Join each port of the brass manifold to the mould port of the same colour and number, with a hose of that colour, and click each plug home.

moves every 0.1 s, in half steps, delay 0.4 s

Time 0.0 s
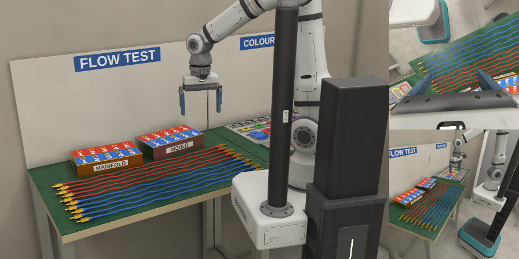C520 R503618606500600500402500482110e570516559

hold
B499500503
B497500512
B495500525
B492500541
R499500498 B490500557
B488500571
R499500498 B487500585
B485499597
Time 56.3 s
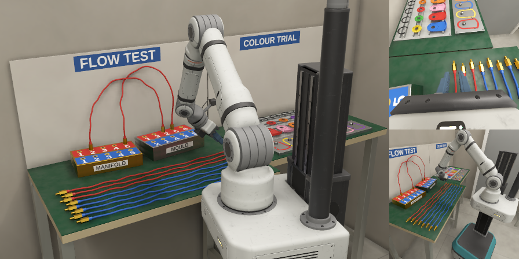C520 R524668666559574533548500412022e507549596

R534532520
R525534513
R511536507
R502530501
R500524500
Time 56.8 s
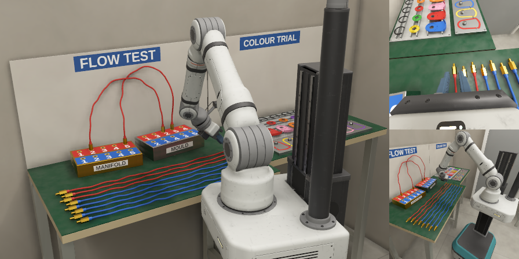C520 R528671669559574532548500412022e509552599

hold
R500504500
hold
hold
R500500500499500502479
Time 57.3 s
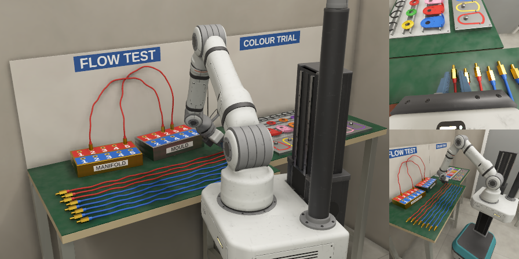C520 R532679670559574532548500412022e510558604

hold
hold
R500500500
hold
hold
R498498499
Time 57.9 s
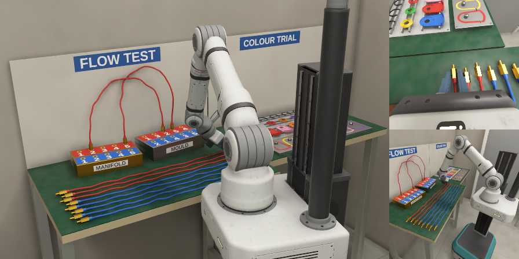C520 R532680671558575532548500412015e510558604

R489482501
R478462504499502502500
R459442505500508516500
R446434508497516532500
R435440509498520545500
R430454512498524553500
R428466511497526557500
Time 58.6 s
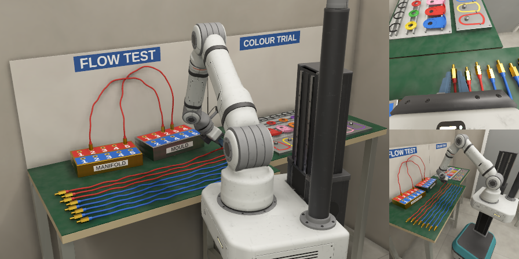C520 R529675671557576531547501412015e509556602

R428472513497526557500
R426478513499526558500
R426480513499526558500
R428480511497526557500
R430480512496526559500
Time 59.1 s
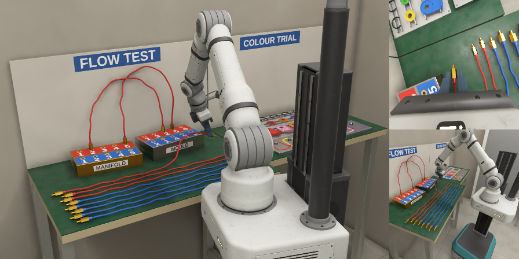C520 R511662674525594522525515404015e513546594

R429482510496526559500
R431482508497526557500
R429484510497526557500
R428488511499526558500
R425494515497526557500
